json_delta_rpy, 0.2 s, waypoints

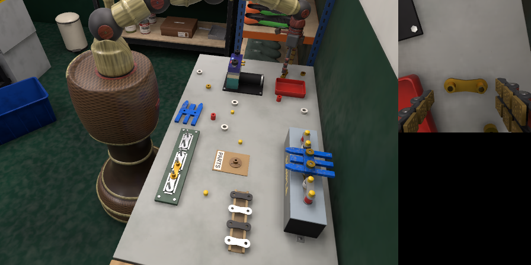R 811 306 861, -1 0 -100, 28 96 -1, 86. Base. Camera 562 -969 1623, -11 69 -72, 99 16 0

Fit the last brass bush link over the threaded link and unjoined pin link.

{"arm": {"position": {"x": 1.0, "y": 1.5, "z": 0.2}, "rotation": {"roll": 0.3, "pitch": -0.3, "yaw": 0.1}}, "base": {"forward": 0.1, "left": 0.1, "turn_left": 0.0}}
